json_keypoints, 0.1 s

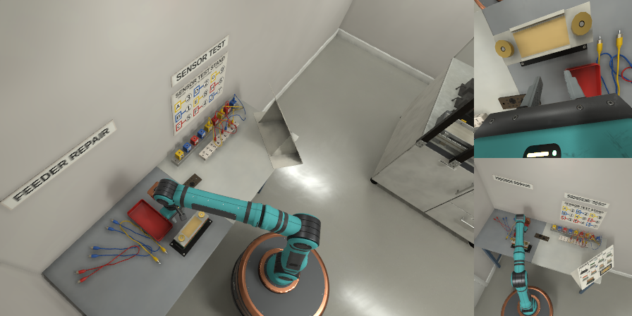R 624 279 129, -18 -4 -98, -3 100 -4, 44. Camera 302 538 1339, 22 -48 -85, -77 -62 15
{"arm": {"points": [645.5, 284.1, 246.5, 624.5, 247.2, 129.9, 622.7, 310.9, 127.5]}}

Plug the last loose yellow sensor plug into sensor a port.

{"arm": {"points": [653.5, 366.9, 212.6, 623.6, 333.0, 96.9, 620.6, 396.7, 96.6]}}
